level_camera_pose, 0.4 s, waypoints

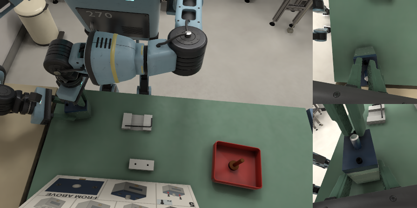R -259 709 336, 81 57 14, 17 0 -99, 48. L -210 650 346, 1 100 -2, -21 -2 -98, 13. Base. Camera 740, 5 89 46, 100 -5 0
R435677334581557514517500401048 L447662336501600498479498402013 B500500500

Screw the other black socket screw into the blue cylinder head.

R435677334581557513517500401038 L448663336501600498479498402006
